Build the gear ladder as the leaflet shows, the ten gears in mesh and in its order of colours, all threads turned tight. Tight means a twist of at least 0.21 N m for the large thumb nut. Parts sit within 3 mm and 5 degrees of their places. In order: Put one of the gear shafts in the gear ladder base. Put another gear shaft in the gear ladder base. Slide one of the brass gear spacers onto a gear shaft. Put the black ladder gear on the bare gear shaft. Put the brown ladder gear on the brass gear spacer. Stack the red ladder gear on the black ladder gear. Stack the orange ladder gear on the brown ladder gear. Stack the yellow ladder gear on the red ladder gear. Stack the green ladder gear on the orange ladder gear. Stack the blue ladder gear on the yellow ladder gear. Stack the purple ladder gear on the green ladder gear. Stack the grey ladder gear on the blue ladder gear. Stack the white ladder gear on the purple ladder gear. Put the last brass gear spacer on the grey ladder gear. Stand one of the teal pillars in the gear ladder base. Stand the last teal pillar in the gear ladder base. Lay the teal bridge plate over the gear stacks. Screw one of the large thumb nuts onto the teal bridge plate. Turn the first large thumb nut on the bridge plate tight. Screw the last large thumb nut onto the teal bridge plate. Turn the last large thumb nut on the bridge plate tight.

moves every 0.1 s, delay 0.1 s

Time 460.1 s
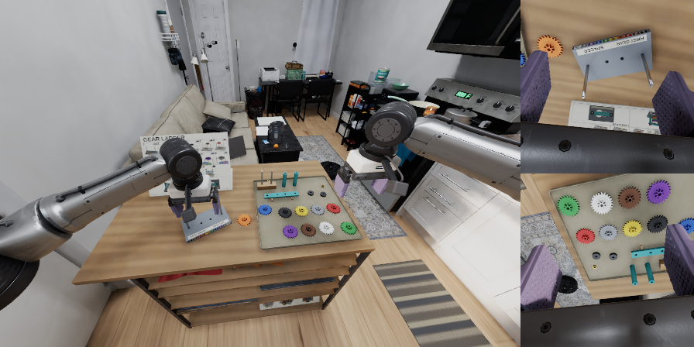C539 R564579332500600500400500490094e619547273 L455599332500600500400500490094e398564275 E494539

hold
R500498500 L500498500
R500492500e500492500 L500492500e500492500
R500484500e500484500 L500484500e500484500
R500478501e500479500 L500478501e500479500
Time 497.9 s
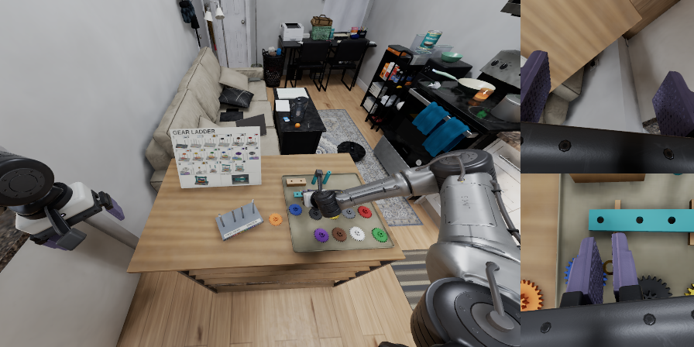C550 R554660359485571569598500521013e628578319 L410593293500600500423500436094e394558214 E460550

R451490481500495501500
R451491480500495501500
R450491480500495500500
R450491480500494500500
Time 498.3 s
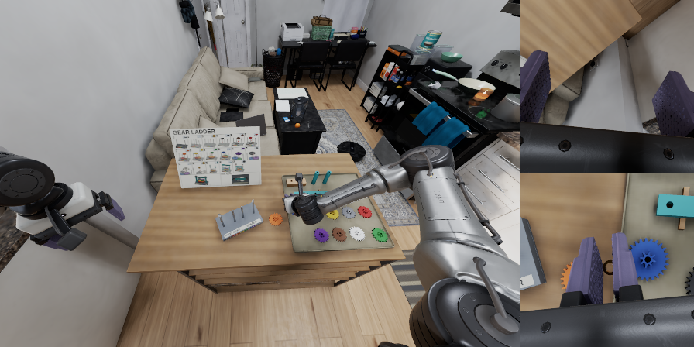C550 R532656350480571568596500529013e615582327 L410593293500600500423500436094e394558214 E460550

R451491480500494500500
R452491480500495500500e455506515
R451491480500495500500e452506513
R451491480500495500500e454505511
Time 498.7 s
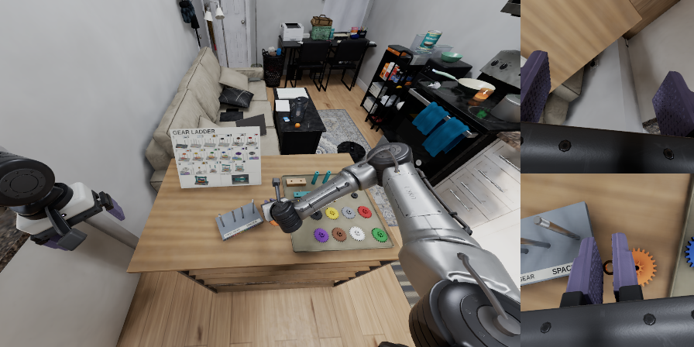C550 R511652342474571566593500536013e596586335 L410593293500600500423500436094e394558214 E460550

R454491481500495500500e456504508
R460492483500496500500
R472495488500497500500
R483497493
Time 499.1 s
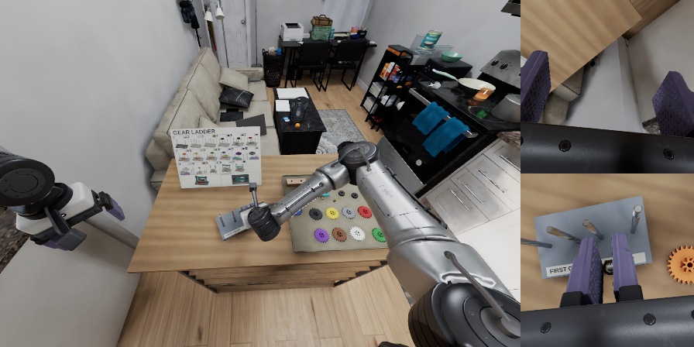C550 R492648334470571564590500543013e577588338 L410593293500600500423500436094e394558214 E460550

R493499497
hold
R500500500
hold
R499500501
R496500509
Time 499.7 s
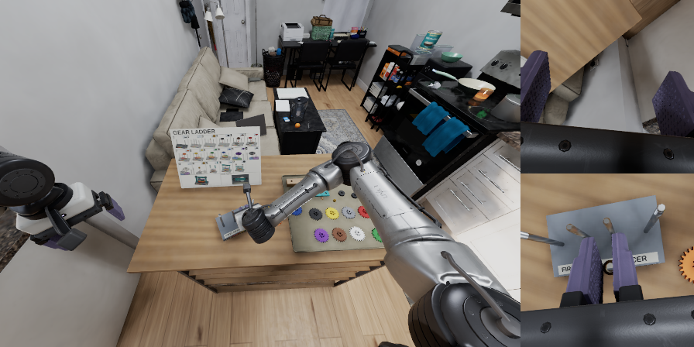C550 R489648333470571564590500543013e572589338 L410593293500600500423500436094e394558214 E460550

R492500517
R489501523
R488502524500499500500
R492505516
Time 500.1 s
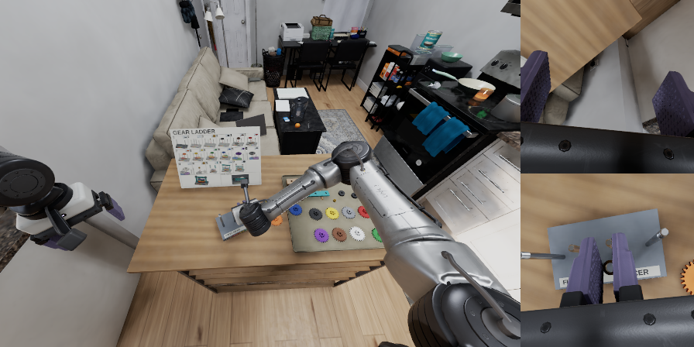C550 R486648339470571564590500543013e571588339 L410593293500600500423500436094e394558214 E460550

R497507506
R500507500
R500506500
hold
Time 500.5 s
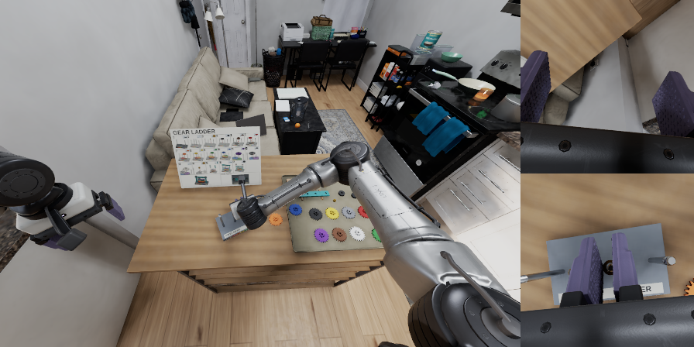C550 R484651343469571564590500544013e571589339 L410593293500600500423500436094e394558214 E460550

hold
hold
R501509499
R500518499499500501500
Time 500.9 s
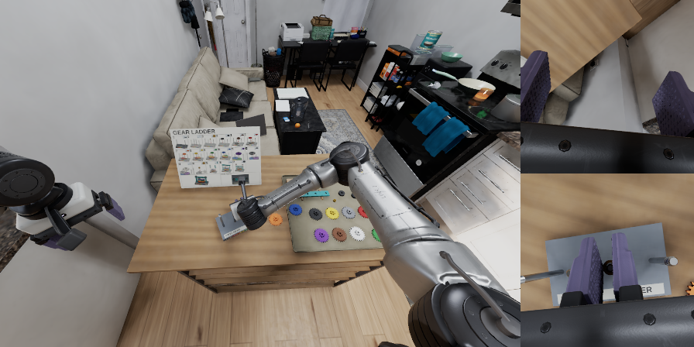C550 R484651344469571564590500544013e570589338 L410593293500600500423500436094e394558214 E460550

R500526499
R500531500500500500500e493514496
R500533500e492514496
R500531499
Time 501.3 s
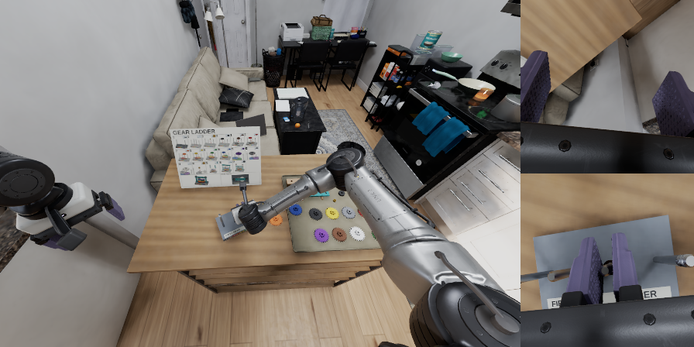C550 R484662343469571563590500544013e569595337 L410593293500600500423500436094e394558214 E460550

R501525499
R500518499
R500512501
R500508501
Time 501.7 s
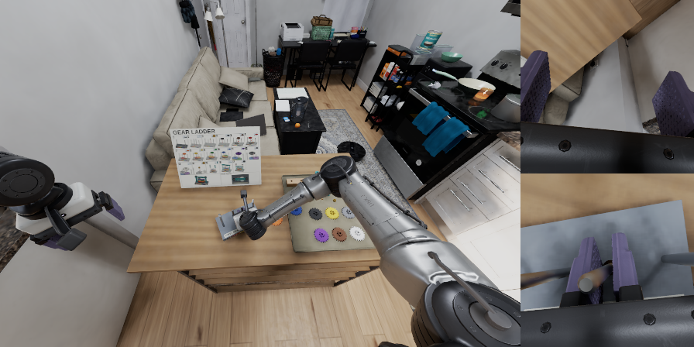C550 R484673343469571563590500544013e566600335 L410593293500600500423500436094e394558214 E460550

R500504500
hold
hold
hold
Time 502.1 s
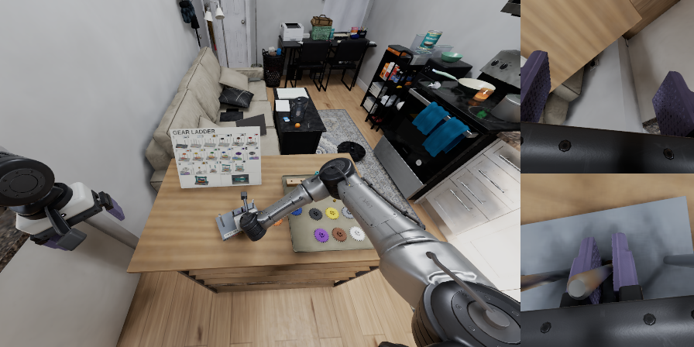C550 R484675343469571563590500544013e566601335 L410593293500600500423500436094e394558214 E460550

hold
R500500500500500500510
R500500500500500500508
hold
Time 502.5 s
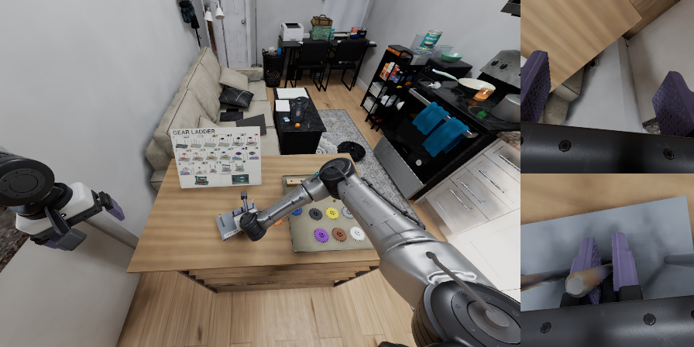C550 R484675343469571563590500544013e566601335 L410593293500600500423500436094e394558214 E460550

hold
R501498498
R504492492
R507485487
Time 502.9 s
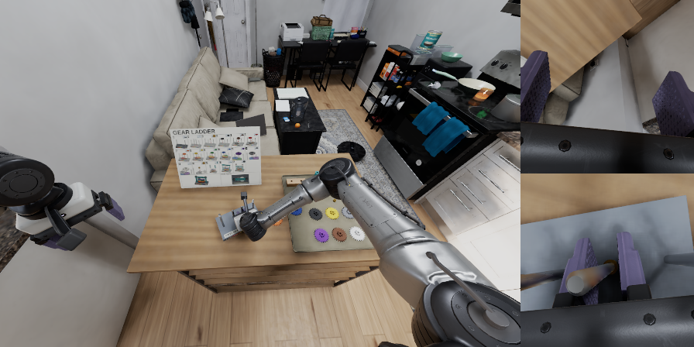C550 R484675343469571563590500544021e566601335 L410593293500600500423500436094e394558214 E460550

R509480483
R513480483
R523486489
R536493497500501500529
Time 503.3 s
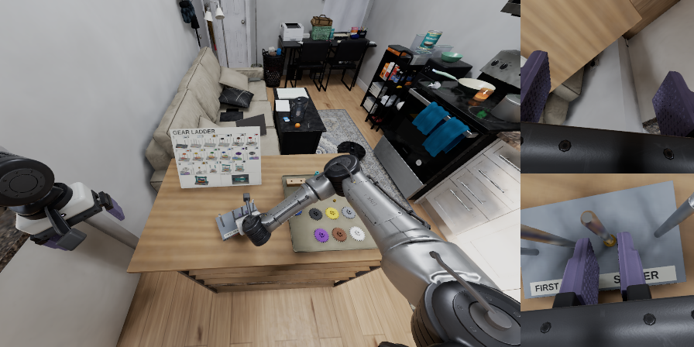C550 R487668337469571563590501544021e570599336 L410593293500600500423500436094e394558214 E460550

R547499504
R552503508
R554504509e550486493
R554504508
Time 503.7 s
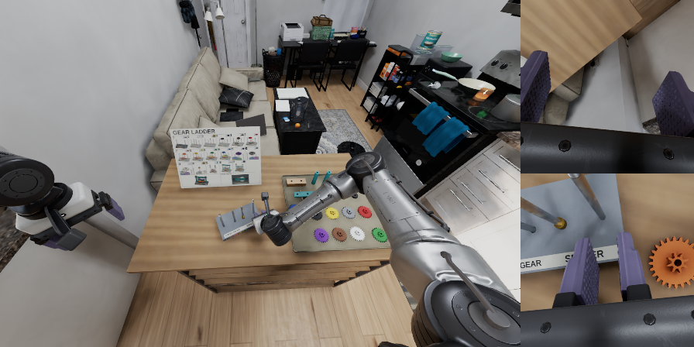C550 R507666337469571563590501543021e588595335 L410593293500600500423500436094e394558214 E460550

R554503509500501500500
R554504509
R553504509
R554504509
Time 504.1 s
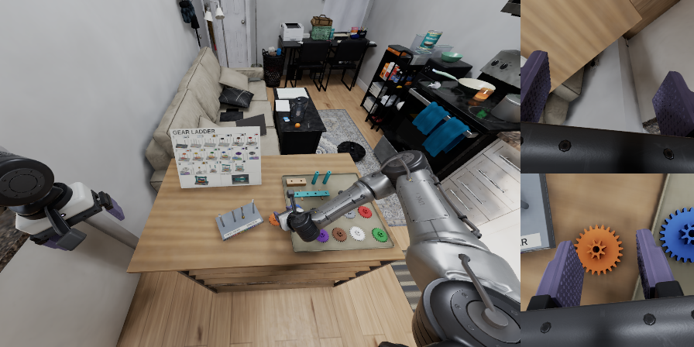C550 R531667340470571564591501542050e610589329 L410593293500600500423500436094e394558214 E460550

R554504509
R553504509501501500500
R550503508
R543502507
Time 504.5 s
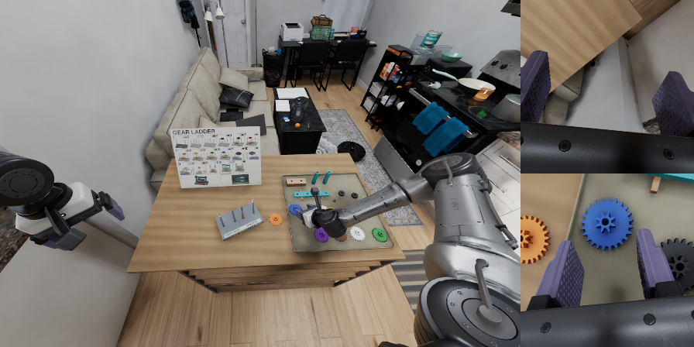C550 R554669344470571564591500542050e628581318 L410593293500600500423500436094e394558214 E460550

R530502505
R517501503
R506500501
R501500501
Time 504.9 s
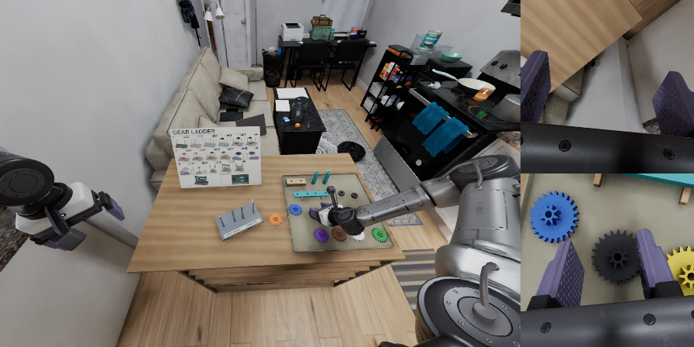C550 R568670346470570564591500542050e636576311 L410593293500600500423500436094e394558214 E460550

hold
hold
R499502505499500499481
R498505508
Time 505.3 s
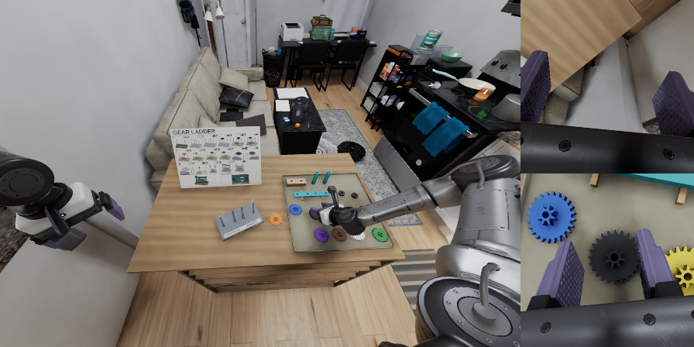C550 R568670346470571564591500542050e636576311 L410593293500600500423500436094e394558214 E460550

R498511507
R499516502
R500516500
R500511500
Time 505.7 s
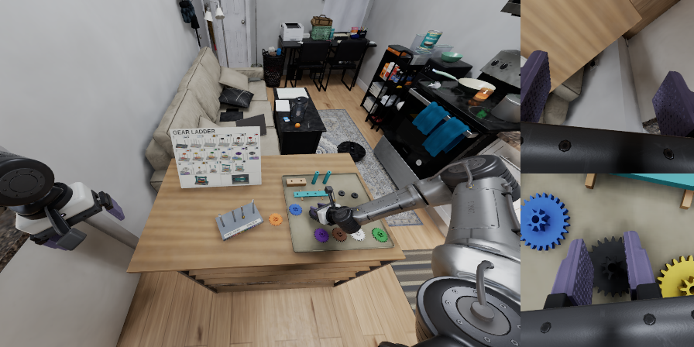C550 R568675349471571564591500542031e633578314 L410593293500600500423500436094e394558214 E460550

R501505500
hold
hold
R500500500500500500469
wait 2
